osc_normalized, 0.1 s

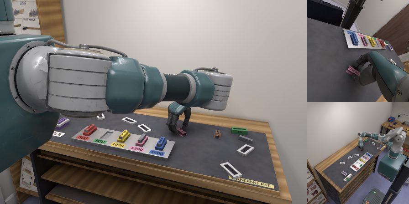R 561 -240 32, 0 0 -100, -74 67 0, 23, tips 15 28 124, 24 67 125, 7 65 125, -10 40 66, -22 39 60. Base. Camera -244 -396 456, 89 29 -36, 32 -95 1

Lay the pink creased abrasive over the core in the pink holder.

[0.000, 0.000, 0.000, 0.000, 0.000, 0.000, 0.67, 0.000, 0.009, 0.000, 0.000, -0.013, 0.000, 0.000, -0.010, 0.000, 0.000, 0.000, 0.000, 0.000, 0.000, 0.000, 0.000, 0.000, 0.000]
